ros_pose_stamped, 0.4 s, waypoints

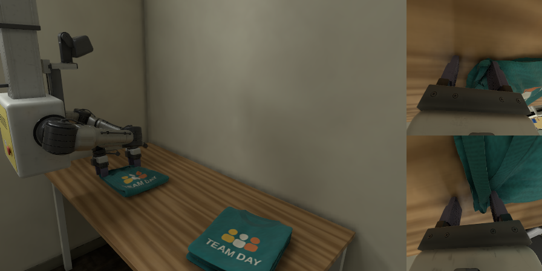R 334 179 18, 0 -15 -99, 2 -99 15, 59. L 537 178 18, 0 -14 -99, 2 -99 14, 58. Base. Camera -216 -1240 690, 65 70 -29, 74 -67 3
right_pose: {position: {x: 0.3338, y: 0.1789, z: 0.0177}, orientation: {x: 0.997, y: 0.008, z: 0.002, w: 0.073}}
right_gripper: {position: 0.0586}
left_pose: {position: {x: 0.5369, y: 0.1784, z: 0.0175}, orientation: {x: 0.997, y: 0.008, z: 0.000, w: 0.072}}
left_gripper: {position: 0.0575}
base: {forward: 0.0000, left: 0.0000, turn_left: 0.000}

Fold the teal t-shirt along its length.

right_pose: {position: {x: 0.3338, y: 0.1751, z: 0.0167}, orientation: {x: 0.997, y: 0.008, z: 0.002, w: 0.079}}
right_gripper: {position: 0.0546}
left_pose: {position: {x: 0.5365, y: 0.1749, z: 0.0155}, orientation: {x: 0.997, y: 0.008, z: 0.002, w: 0.080}}
left_gripper: {position: 0.0535}
base: {forward: -0.0001, left: 0.0000, turn_left: 0.000}
